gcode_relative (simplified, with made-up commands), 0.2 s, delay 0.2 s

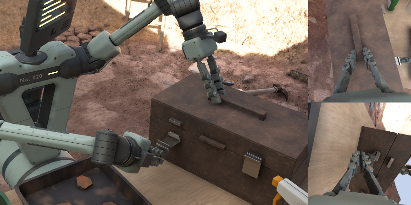R 629 95 63, -21 79 -57, -15 55 82, 5. L 637 279 202, 51 14 -85, 27 -96 0, 21. Camera 1253 -452 705, -67 55 -50, 61 79 6

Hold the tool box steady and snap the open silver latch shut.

T1 G91 G1 X-0.7 Y-0.3 Z13.1 A-3.3 B-0.6 C-0.5 S7.3
T2 G91 G1 X0.0 Y0.0 Z0.0 A0.0 B0.0 C0.0 S0.2
